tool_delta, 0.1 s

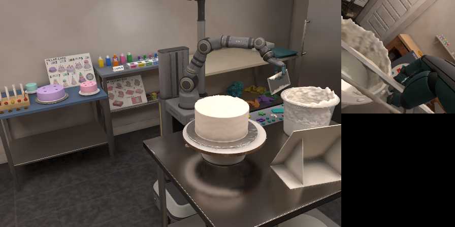R 563 580 1657, 12 97 -19, 58 -23 -78, 0, tips 8 26 105, 18 37 99, 3 40 101. Base. Camera 895, -2 42 91, 100 4 0

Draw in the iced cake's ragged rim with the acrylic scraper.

R539503516504504481499t503516496i498494496m501495497 B500500500
